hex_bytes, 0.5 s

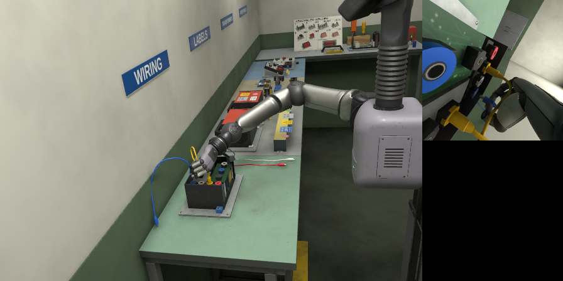R -138 552 1007, -90 44 -2, 2 -1 -100, 2, tips 15 28 90, 16 46 92, 5 38 52, -9 37 47. Base. Camera 1523, -5 40 91, 99 12 0

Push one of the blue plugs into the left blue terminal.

8617F281E800800800FFF800800800800800800800800800800800800800800800
